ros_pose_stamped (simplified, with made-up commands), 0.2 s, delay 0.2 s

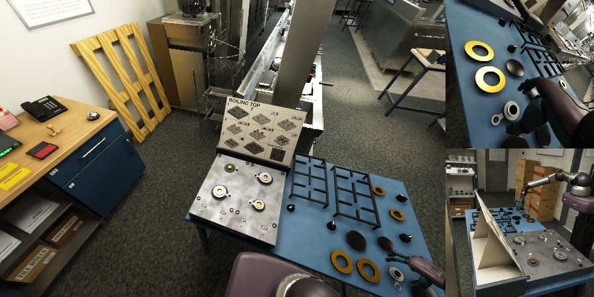R 342 -452 49, 0 0 -100, 77 64 0, 80, tips 14 -1 125, 24 94 126, 6 94 125, -10 40 66, -21 39 59. Base. Camera 14 178 883, 62 23 -75, 35 -94 0
pose: {position: {x: 0.3417, y: -0.4523, z: 0.0494}, orientation: {x: 0.424, y: 0.906, z: 0.002, w: 0.001}}
gripper: {position: 0.0799}
thumb: {thumb_x: 0.0145, thumb_y: -0.0006, thumb_z: 0.1246}
index: {index_x: 0.0238, index_y: 0.0942, index_z: 0.1256}
middle: {middle_x: 0.0061, middle_y: 0.0944, middle_z: 0.1254}
ring: {ring_x: -0.0100, ring_y: 0.0398, ring_z: 0.0661}
little: {little_x: -0.0214, little_y: 0.0388, little_z: 0.0595}
base: {forward: 0.0000, left: 0.0000, turn_left: 0.000}

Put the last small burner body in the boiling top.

pose: {position: {x: 0.3410, y: -0.4555, z: 0.0289}, orientation: {x: 0.424, y: 0.906, z: 0.002, w: 0.001}}
gripper: {position: 0.0801}
thumb: {thumb_x: 0.0145, thumb_y: -0.0005, thumb_z: 0.1247}
index: {index_x: 0.0238, index_y: 0.0944, index_z: 0.1256}
middle: {middle_x: 0.0060, middle_y: 0.0949, middle_z: 0.1254}
ring: {ring_x: -0.0101, ring_y: 0.0405, ring_z: 0.0653}
little: {little_x: -0.0212, little_y: 0.0388, little_z: 0.0595}
